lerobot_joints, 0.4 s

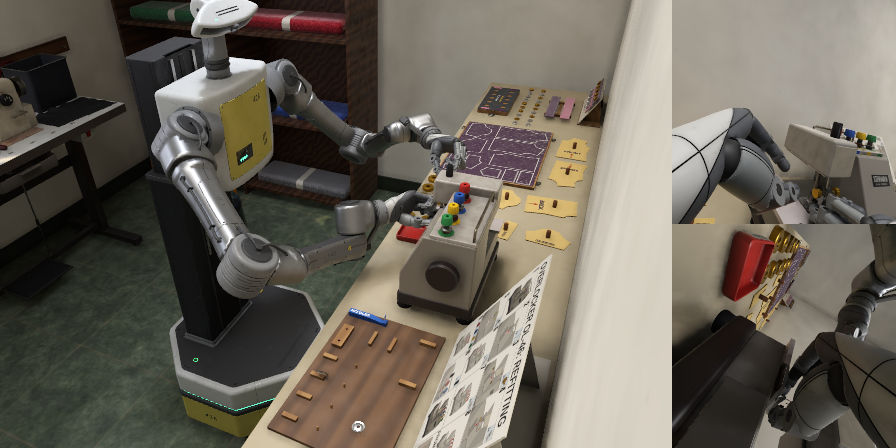R joints 57 46 -83 107 -44 -37 32, 668 2 122, 99 8 -12, -7 100 5, 8, tips 16 33 134, 17 67 135, 7 47 80, -11 43 71. L joints 23 35 -18 123 47 -39 53, 647 109 193, 22 -87 -45, -89 1 -45, 7, tips 16 -34 135, 17 -67 135, 7 -47 80, -11 -44 71. Torso joints 607. Base. Camera 949 -1158 894, -37 75 -55, 91 42 -4
{"right_j1.pos": 57.4, "right_j2.pos": 45.9, "right_j3.pos": -83.4, "right_j4.pos": 106.9, "right_j5.pos": -44.3, "right_j6.pos": -36.6, "right_j7.pos": 31.6, "right_grip.pos": 8, "right_thumb_x.pos": 15.7, "right_thumb_y.pos": 33.0, "right_thumb_z.pos": 134.1, "right_index_x.pos": 16.5, "right_index_y.pos": 67.4, "right_index_z.pos": 135.2, "right_middle_x.pos": 6.8, "right_middle_y.pos": 46.8, "right_middle_z.pos": 80.1, "right_ring_x.pos": -10.9, "right_ring_y.pos": 43.4, "right_ring_z.pos": 71.4, "left_j1.pos": 22.8, "left_j2.pos": 35.0, "left_j3.pos": -17.8, "left_j4.pos": 122.6, "left_j5.pos": 47.1, "left_j6.pos": -38.9, "left_j7.pos": 53.0, "left_grip.pos": 7, "left_thumb_x.pos": 15.7, "left_thumb_y.pos": -33.7, "left_thumb_z.pos": 134.7, "left_index_x.pos": 16.6, "left_index_y.pos": -67.0, "left_index_z.pos": 135.0, "left_middle_x.pos": 6.7, "left_middle_y.pos": -47.4, "left_middle_z.pos": 80.4, "left_ring_x.pos": -10.9, "left_ring_y.pos": -43.5, "left_ring_z.pos": 71.0, "t1.pos": 607.3, "forward.pos": 0.0, "left.pos": 0.0, "turn_left.pos": 0.0}

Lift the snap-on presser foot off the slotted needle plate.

{"right_j1.pos": 57.6, "right_j2.pos": 45.2, "right_j3.pos": -82.2, "right_j4.pos": 103.6, "right_j5.pos": -45.3, "right_j6.pos": -33.7, "right_j7.pos": 33.3, "right_grip.pos": 8, "right_thumb_x.pos": 15.5, "right_thumb_y.pos": 32.9, "right_thumb_z.pos": 134.1, "right_index_x.pos": 16.0, "right_index_y.pos": 68.1, "right_index_z.pos": 135.2, "right_middle_x.pos": 6.7, "right_middle_y.pos": 46.6, "right_middle_z.pos": 80.0, "right_ring_x.pos": -10.9, "right_ring_y.pos": 43.5, "right_ring_z.pos": 71.1, "left_j1.pos": 22.7, "left_j2.pos": 35.0, "left_j3.pos": -17.9, "left_j4.pos": 122.6, "left_j5.pos": 47.2, "left_j6.pos": -38.9, "left_j7.pos": 53.0, "left_grip.pos": 7, "left_thumb_x.pos": 15.8, "left_thumb_y.pos": -33.6, "left_thumb_z.pos": 134.7, "left_index_x.pos": 16.0, "left_index_y.pos": -67.7, "left_index_z.pos": 135.1, "left_middle_x.pos": 6.3, "left_middle_y.pos": -47.2, "left_middle_z.pos": 80.9, "left_ring_x.pos": -10.6, "left_ring_y.pos": -43.5, "left_ring_z.pos": 71.1, "t1.pos": 607.5, "forward.pos": -0.1, "left.pos": 0.0, "turn_left.pos": 0.0}
